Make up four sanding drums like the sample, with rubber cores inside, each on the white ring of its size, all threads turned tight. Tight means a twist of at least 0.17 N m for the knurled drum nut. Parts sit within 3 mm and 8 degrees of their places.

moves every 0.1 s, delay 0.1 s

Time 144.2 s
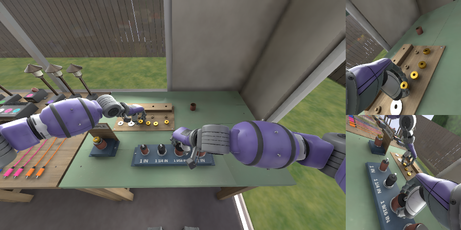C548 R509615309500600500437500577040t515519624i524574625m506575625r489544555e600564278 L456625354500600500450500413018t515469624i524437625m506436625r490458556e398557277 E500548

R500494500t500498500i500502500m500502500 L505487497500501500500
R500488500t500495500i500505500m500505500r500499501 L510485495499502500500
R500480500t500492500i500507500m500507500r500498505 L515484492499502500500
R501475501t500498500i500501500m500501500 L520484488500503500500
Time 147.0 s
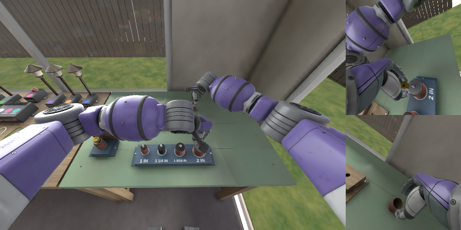C548 R534615384500600500500500600049t515515624i524579625m506579625r490540566e575558297 L529601311500600500424500435018t515469624i524437625m506436625r490457556e435560298 E500548

L507502496
L504502497
hold
L500501500
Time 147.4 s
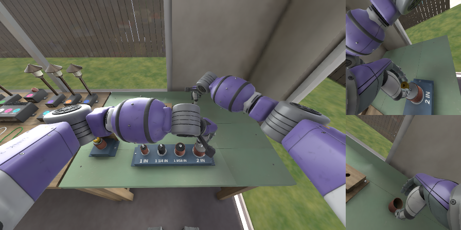C548 R534615384500600500500500600049t515515624i524579625m506579625r490540566e575558297 L531602309500600500424500436018t515469624i524437625m506436625r490457556e437561298 E500548

hold
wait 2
R499501500 L500501500
R499503501 L499502500500501500500
R499504501 L499504500
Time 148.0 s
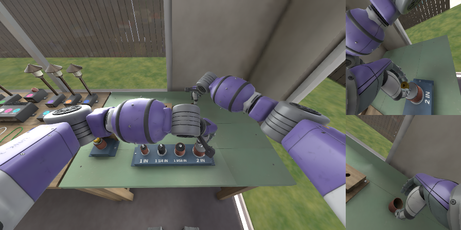C548 R534616384500600500500500600049t515515624i524579625m506579625r490540566e575558297 L531603310500600500423500436018t515469624i524437625m506436625r490457556e437561298 E500548

R499505501 L499505500
R500505500 L500505500
R500505500 L500505500
R500505500 L500504500
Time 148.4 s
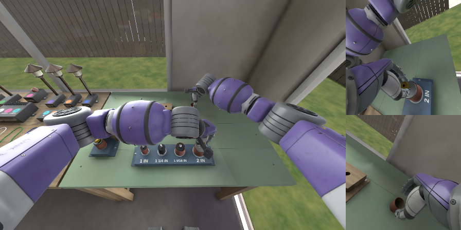C548 R534618384500600500500500600049t515515624i524579625m506579625r490540566e574559297 L531605309500600500423500436018t515469624i524437625m506436625r490457556e437562298 E500548

R500505500 L500503500m499507497
R500505500 L500502500
R500505500 L500502500
R500505500 L500503501
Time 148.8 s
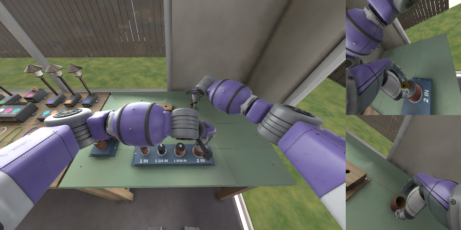C548 R533620384500600500500500600049t515515624i524579625m506579625r490540566e573560297 L531606309500600500423500436018t516469624i524437625m505437625r490457556e437563297 E500548

R500505500 L500503501
R500505500 L500502500
R500505500 L500502500t500489497m500505498
R500504500
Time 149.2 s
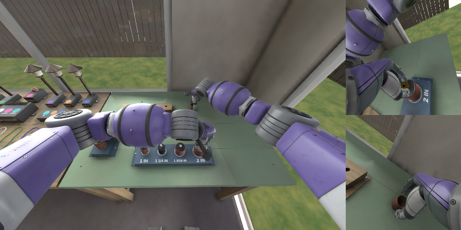C548 R533622385500600500500500600049t515515624i524579625m506579625r490540566e573561297 L531607310500600500423500436018t516470624i524438625m505437624r490457556e437564297 E500548

R500503500
hold
hold
Rt500505500i500495500m500495500
Rt500511500i500489500m500489500
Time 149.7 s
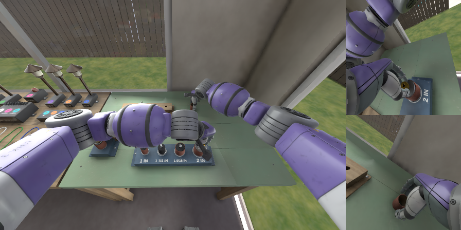C548 R533623384500600500500500600049t515515624i524579625m506579625r490540566e572561297 L531607310500600500423500436018t516470624i524438625m505437624r490457556e437564297 E500548

Rt500508500i500491500m500491500
Rt500505499i500498499m500498499
Rt501509498i499497499m500497499r500500497 Lt499489497
Rt501513497i499495499m500495498
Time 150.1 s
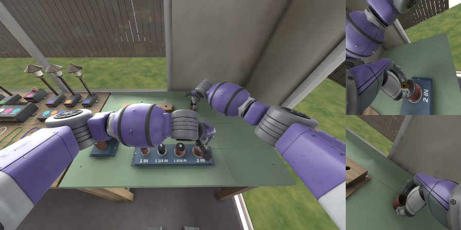C548 R533623384500600500500500600032t515523624i524571625m506571625r490540566e572561297 L531607310500600500423500436018t516470624i524438625m505437624r490457556e437564297 E500548

Rt501511498i499494499m500494498r500500497
Ri499494499m500494498r500500497
Ri500494499
Rt500510498r500500497
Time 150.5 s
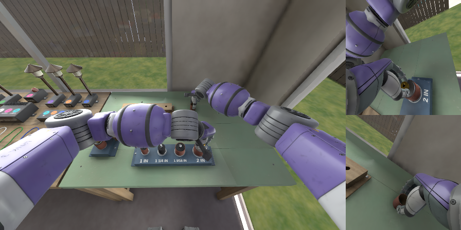C548 R533623385500600500500500600029t515526624i523570625m507570624r490540562e572561297 L531607310500600500423500436018t516470624i524438625m505437624r490457556e437564297 E500548

Rr500501497
hold
Rm499494499r500501497
hold
